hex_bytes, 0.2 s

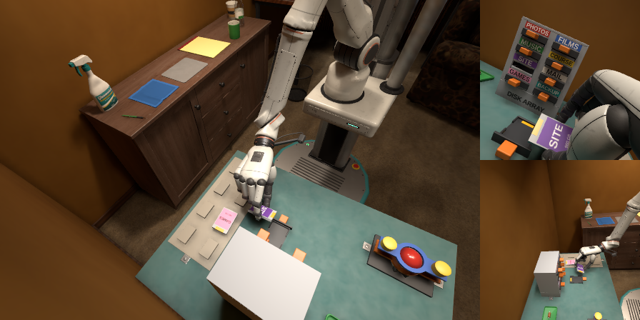R 25 663 331, 0 83 -55, -41 -51 -76, 30, tips 21 32 176, 21 101 178, 9 64 89, -14 60 80, -31 59 73. Base. Camera 719, -5 78 62, 100 7 0

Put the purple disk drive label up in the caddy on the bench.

8438098257E9741964E4F800800800800800800800800800800800800800800800800800800
